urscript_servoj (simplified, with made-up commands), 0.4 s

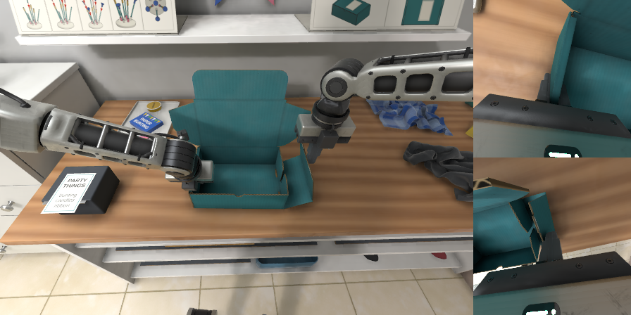R joints 102 34 -116 93 99 -70 52, 473 -162 118, 0 -1 -100, 5 -100 1, 0. L joints 85 36 -118 110 47 -63 95, 451 143 23, 41 3 -91, 6 -100 -1, 9. Torso joints 407. Base. Head 4 48. Camera 118 6 498, 67 5 -74, 7 -100 0
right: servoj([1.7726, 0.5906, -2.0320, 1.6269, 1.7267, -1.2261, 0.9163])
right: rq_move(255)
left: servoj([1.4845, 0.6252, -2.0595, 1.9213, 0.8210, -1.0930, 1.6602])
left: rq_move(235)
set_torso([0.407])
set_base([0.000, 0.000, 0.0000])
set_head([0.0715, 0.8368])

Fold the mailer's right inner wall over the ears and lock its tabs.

right: servoj([1.7636, 0.4086, -2.0148, 1.5662, 1.7629, -1.2152, 1.0297])
left: servoj([1.4773, 0.6213, -2.0630, 1.9248, 0.7815, -1.0946, 1.6795])
left: rq_move(241)
set_base([0.000, 0.000, 0.0002])
